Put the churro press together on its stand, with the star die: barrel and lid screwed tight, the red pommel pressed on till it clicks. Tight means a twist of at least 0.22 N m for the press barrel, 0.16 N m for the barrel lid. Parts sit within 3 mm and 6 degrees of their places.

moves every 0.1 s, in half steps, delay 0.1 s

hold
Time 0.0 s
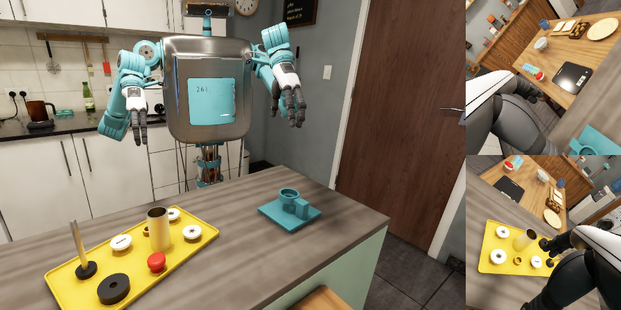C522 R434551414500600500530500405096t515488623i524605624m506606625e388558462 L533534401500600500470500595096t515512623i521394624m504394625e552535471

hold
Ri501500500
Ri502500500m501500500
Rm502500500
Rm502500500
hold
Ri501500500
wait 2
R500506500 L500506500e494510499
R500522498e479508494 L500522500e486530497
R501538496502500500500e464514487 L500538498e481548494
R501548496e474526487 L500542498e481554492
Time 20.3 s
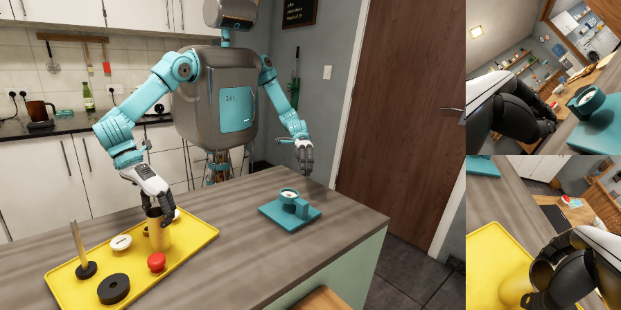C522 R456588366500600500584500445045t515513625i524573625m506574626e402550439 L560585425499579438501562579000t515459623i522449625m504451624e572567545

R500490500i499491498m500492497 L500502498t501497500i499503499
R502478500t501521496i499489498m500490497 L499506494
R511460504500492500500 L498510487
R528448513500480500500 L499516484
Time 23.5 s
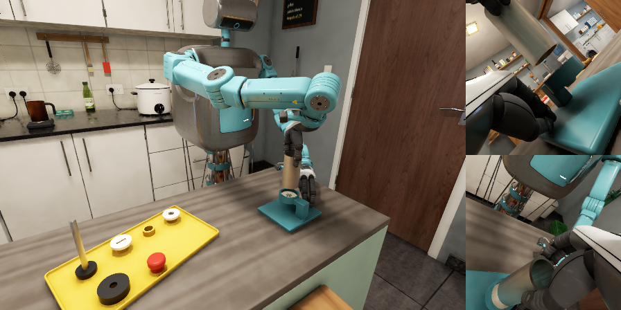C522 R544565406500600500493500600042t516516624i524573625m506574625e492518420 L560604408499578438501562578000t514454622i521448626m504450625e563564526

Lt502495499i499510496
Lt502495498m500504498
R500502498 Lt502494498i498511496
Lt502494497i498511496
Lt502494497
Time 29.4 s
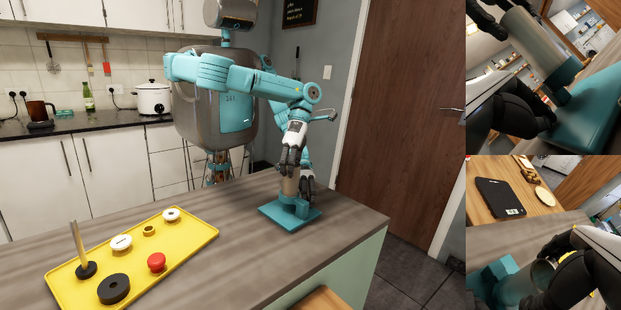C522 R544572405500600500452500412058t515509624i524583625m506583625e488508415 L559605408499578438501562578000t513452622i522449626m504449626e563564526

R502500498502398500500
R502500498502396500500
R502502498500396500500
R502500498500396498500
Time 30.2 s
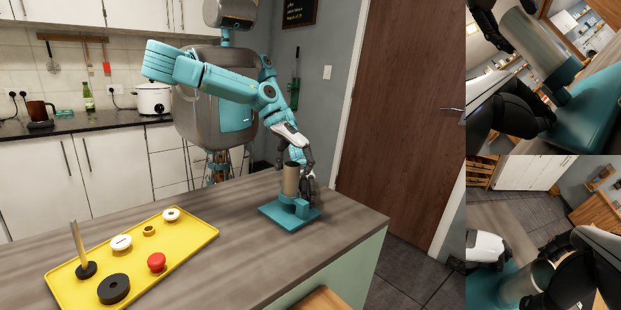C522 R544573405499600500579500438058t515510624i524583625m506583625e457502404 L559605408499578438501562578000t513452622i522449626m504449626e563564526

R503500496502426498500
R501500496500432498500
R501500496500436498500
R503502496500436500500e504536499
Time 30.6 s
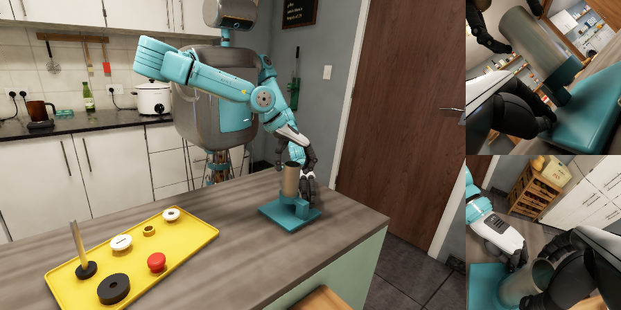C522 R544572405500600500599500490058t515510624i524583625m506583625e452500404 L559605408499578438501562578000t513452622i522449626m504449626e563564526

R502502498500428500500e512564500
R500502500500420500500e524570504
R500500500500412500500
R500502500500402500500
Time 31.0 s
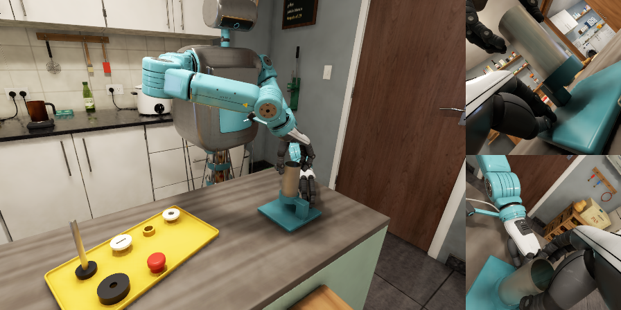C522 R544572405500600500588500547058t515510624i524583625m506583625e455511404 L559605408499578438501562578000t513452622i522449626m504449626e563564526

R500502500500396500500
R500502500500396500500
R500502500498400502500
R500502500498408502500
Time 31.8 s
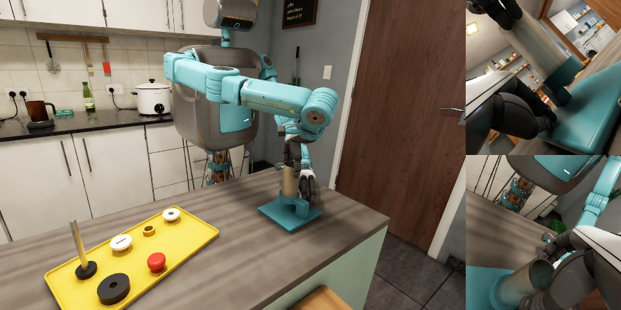C522 R544572406501600501493499600058t515510624i524583625m506583625e493515420 L559605408499578438501562578000t513452622i522449626m504449626e563564526

hold
Rt500502500i500498500m500498500
R500500498498502502500t500505500i500495500m500495500
Rt500505500i500495500m500495500
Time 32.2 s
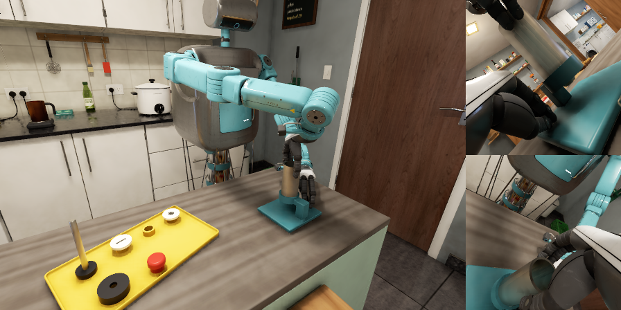C522 R544572406500600500493500600056t515511624i523582625m506582625e493515420 L559605408499578438501562578000t513452622i522449626m504449626e563564526

R500500498500502500500t500505500i500495500m500495500
R502502498500502500500t500504500i500496500m500495500
R502502498500502500500t500502500i500499500m500499500
R502502500500504500500t501512499i500496500m500496499
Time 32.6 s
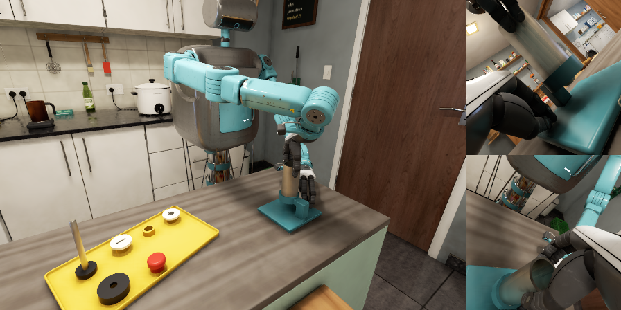C522 R544572405500600500494500600046t515515624i524576625m506576625e492515419 L559605408499578438501562578000t513452622i522449626m504449626e563564526

R500502500500510500500t501521496i499492498m500492497
R500502498500536500500t501522495i499491498m500491497e449496466
R502502498502564500500t502522495i499490498m500489497
R502500498502586498500t502518497i499491499m500491498
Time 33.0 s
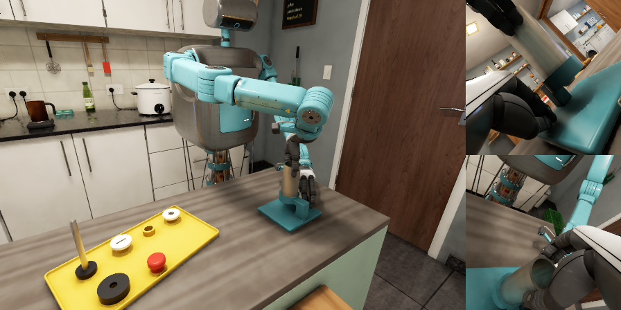C522 R544573405500600499506501600043t515517624i524575625m506575625e488515416 L559605408499578438501562578000t513452622i522449626m504449626e563564526

R502500498500598498500t501516497i499492499e379500451
R502500498500604498500t501515498m500493499
R502500498502602498500t500513498i499494499m500494499
R502500498502594498500t500512498e423474486
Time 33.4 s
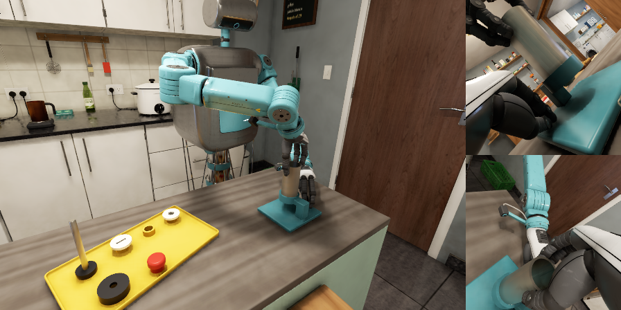C522 R544573405499600499574501567043t515517624i524575625m507575625e464515406 L559605408499578438501562578000t513452622i522449626m504449626e563564526

R502500498500586498500t500511499i499495500m499495499e449456491
R502500498500580498500t501510499i499496500m499496499
R502500498502576498500t501510499
R502502498502572498500t501509499e486490499
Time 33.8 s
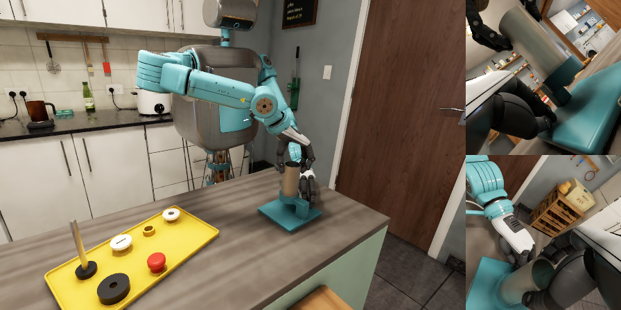C522 R544573405499600499598501519043t515516624i524575625m506575625e452507404 L559605408499578438501562578000t513452622i522449626m504449626e563564526

R502502498502574500500i500497499
R503502496500580500500t501508499m501497499
R503500496500586500500
R503500496500594498500t502509499
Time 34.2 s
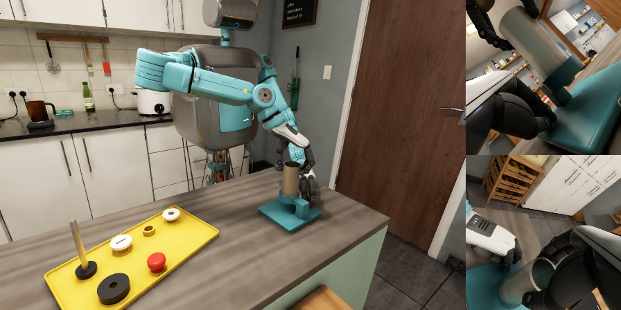C522 R544573405499600500591501459044t514516624i524575625m506575625e451506404 L559605408499578438501562578000t513452622i522449626m504449626e563563526

R503500496500600500500t502511499i499496500m500495500e562514507
R503500496500604500500t502512499
R503500496500606500500m499495499e588510518
R501502496500606502500t503511499m500496499
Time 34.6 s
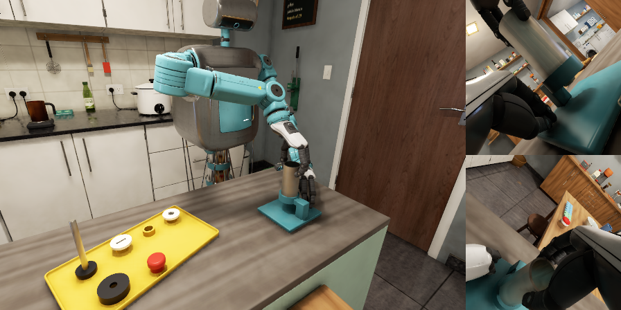C522 R544573405501600501542501409044t514516625i524574625m506575626e462509405 L559605408499578438501562578000t513452622i522449626m504449626e563564526

R500502498500606502500t503509499i500498500m500497499
R500502498500606502500t503508499i500499500m500499500e588518539
R500502500499604504500t503507499e588490543
R500502500501596504500e578468541
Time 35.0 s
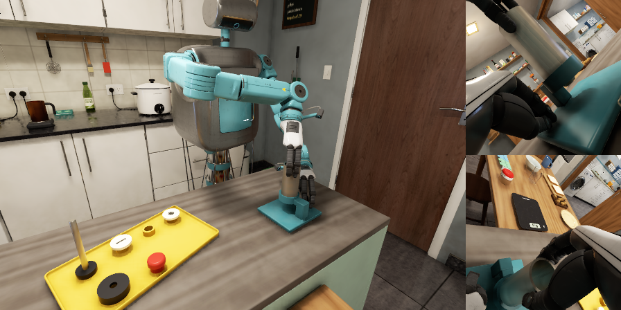C522 R544573405501600500468501405044t514515625i524574626m506575626e480513411 L559605408499578438501562578000t513452622i522449626m504449626e563564526

R500502500500580502500t504507499e565464536
R500500498500550500500t504508499m500497499
R500500498i499497499
Rt503509499m500496499
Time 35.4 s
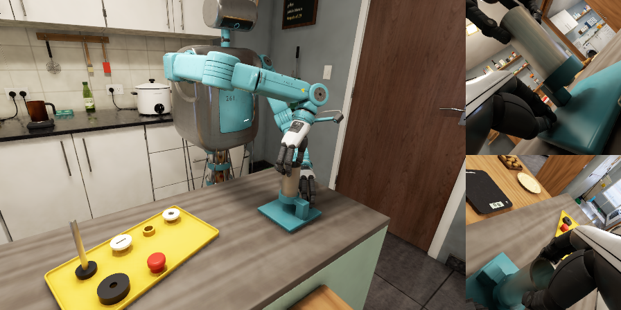C522 R544573405501600499429500430044t515516624i524575626m506576626e492507418 L559605408499578438501562578000t513452622i522449626m504449626e563564526

Rt502509499
Rt502511499i500496500m500496499
Rt501505500i500498500m500498500
Rt500499500i500499500m501500500
R500502498502498502500i500501500m500501500
R500502498502496502500t500498500i500502500m500502500
R500502498502480500500t500498500i500503500m500503500
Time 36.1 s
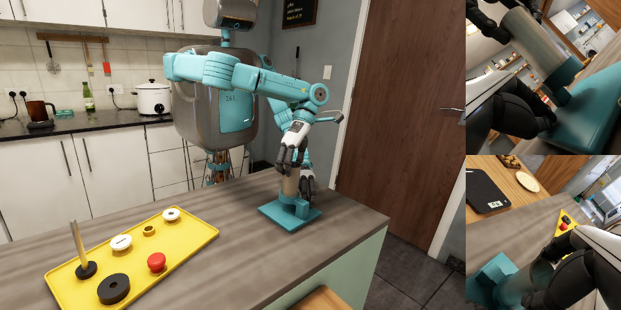C522 R544573405500600500429500430046t515514624i523575625m506576626e492507418 L559605408499578438501562578000t513452622i522449626m504449626e563564526

R500500498500450500500t500497500i500503500m500503500e473480481
R500500498500424500500t500496500i500506500m500506500
R500500498500408500500
R502502498502400500500t500499500i500504500e429474465
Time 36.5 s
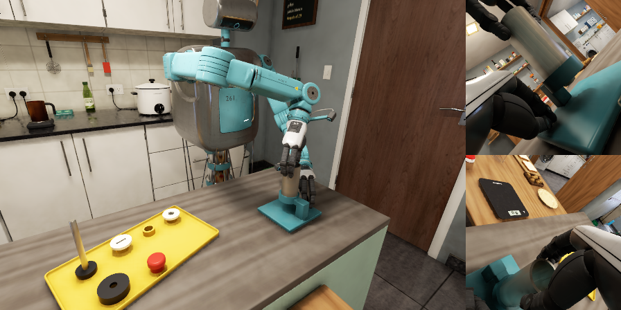C522 R544573404500600500455500411053t515511624i524579625m506580626e487504415 L559605408499578438501562578000t513452622i522449626m504449626e563564526

R502502500500396500500
R502502500500396500500e418478471
R502500500500396500500
R502500498502396500500
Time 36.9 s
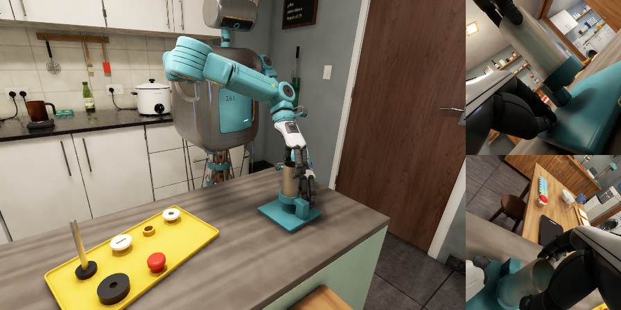C522 R544573405500600500518500402058t515510624i524583625m506583626e472499408 L559605408499578438501562578000t513452622i522449626m504449626e563564526

R500502498502396500500e425488486
R500500498502404498500
R502500498502420498500
R502502498502430498500e486476501
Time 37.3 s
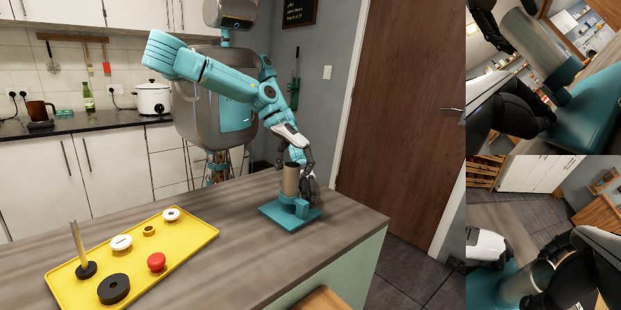C522 R544573405499600500581501441058t515510624i523583625m506583626e457497405 L559605408499578438501562578000t513452622i522449626m504449626e563564526

R501500496500436500500
R503498494498440500500e494506499
R503500496500444500500e487546494
R500502498500444500500e487568494
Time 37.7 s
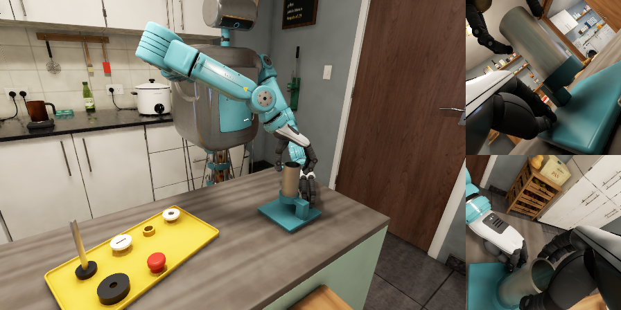C522 R545573405499600499600501493058t515510624i523583625m506583626e455494405 L559605408499578438501562578000t513452622i522449626m504449627e563563526

R500502500500434500500e498580498
R500502500500422500500e520580504
R500504500502412500500
R500502500500402500500
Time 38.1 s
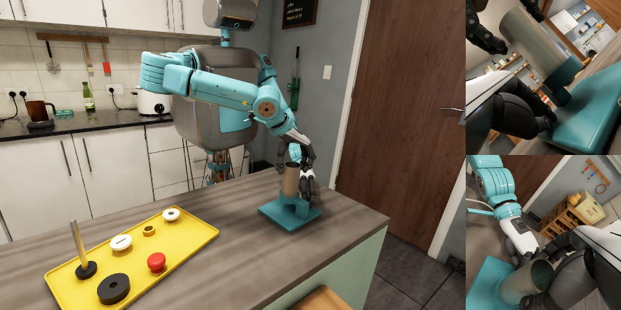C522 R544573405499600500592501540058t515510624i523583625m506583626e455510404 L559605408499578438501562578000t513452622i522449626m504449626e563564526

R500500500500396500500
R500500500500394500500
R500502500500398500500
R500502500498408502500e621488559
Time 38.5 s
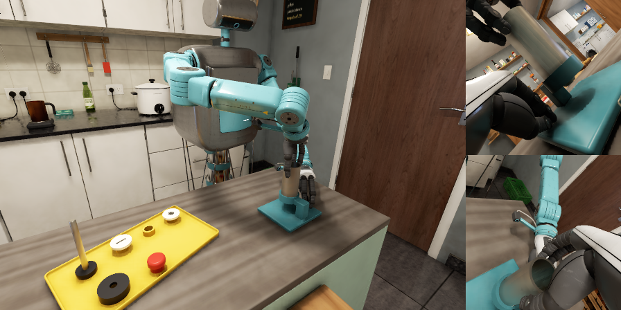C522 R544573405500600501542499591058t515510624i523583625m506583626e474516409 L559605408499578438501562578000t513452622i522449626m504449626e563564526

R500500498496430501500
R503498496496462501500
hold
hold
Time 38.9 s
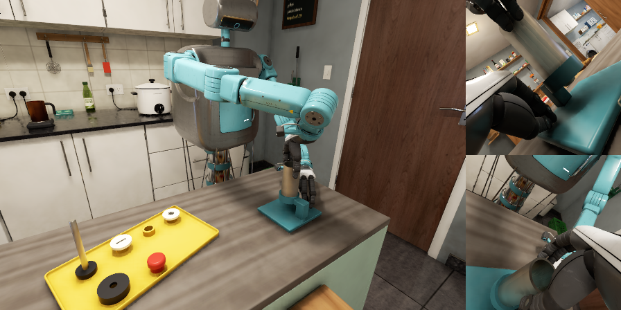C522 R544573406501600501495499600058t515510624i524583625m506583626e493515420 L559605408499578438501562578000t513452622i522449626m504449626e563564526

hold
Rt500502500i500498500m500498500
Rt500506500i500495500m500495500
R500500498500502500500
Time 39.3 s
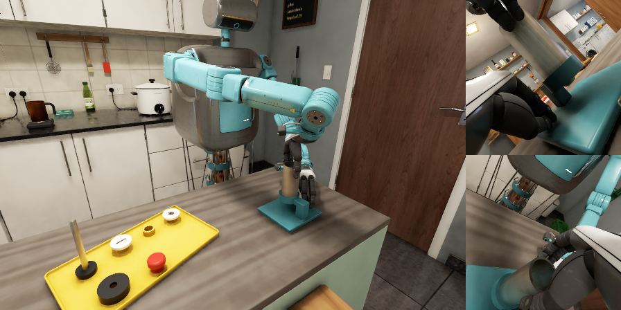C522 R544573406500600500493500600057t515511624i523583625m506583626e494514420 L559605408499578438501562578000t513452622i522449626m504449626e563564526

Rt500505500i500495500m500495500
R500500498500502500500t500501500i501500500m500499500
R500502500500502500500t501508499i500497500m500497499
R500502500500504500500t501518497i499492499m500492498
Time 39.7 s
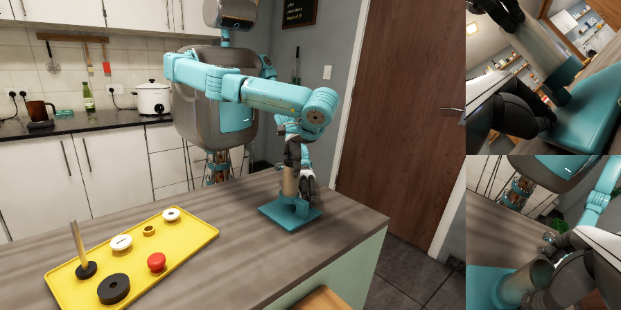C522 R544573405500600500494500600048t515515625i524578625m506578626e493514420 L559605408499578438501562578000t513452622i522449626m504449626e563564526

R502502500500510500500t502528494i499487498m500488497
R502500498500536500500t502522495i499492498m500491497
R502500498500564500500t502517497i499493499m500492498e414498450
R502500498500586500500t501515498i499494499m500493499
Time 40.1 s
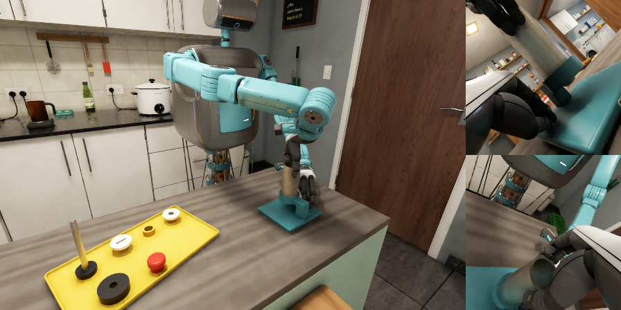C522 R544573405500600499500501600042t515517624i524575625m506575625e488515416 L559605408499578438501562578000t513452622i522449626m504449626e563564526

R502500498502598498500t501513498m500494499
R502500498502604498500t501512498i499494499e384488465
R502500498500602498500t501511499i499495500m500495499
R502500498500594498500t501510499i499496500m500496499
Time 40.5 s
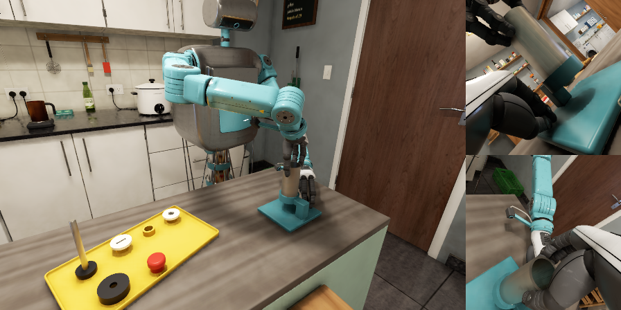C522 R544573405499600499567501574043t515517624i524575625m506575625e465513406 L559605408499578438501562578000t513452622i522449626m504449626e563564526

R502500498500586498500t500509499e449458491
R502500498502580498500t500509499i499497499
R502500498502572498500t500508499m500497499
R502500498502566498500
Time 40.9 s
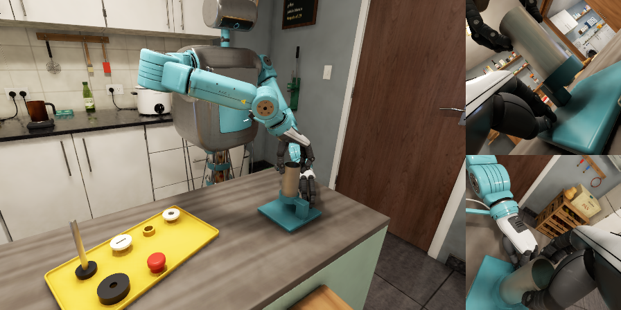C522 R544573405499600499598501520044t515516625i524575625m506575625e453505404 L559605408499578438501562578000t513452622i522449626m504449626e563564526

R502502498500566500500t501509499i500497500e500496500
R502502498500572500500t501511499i500496500m500495500
R503500496500580498500m500495499
R503500496500588498500
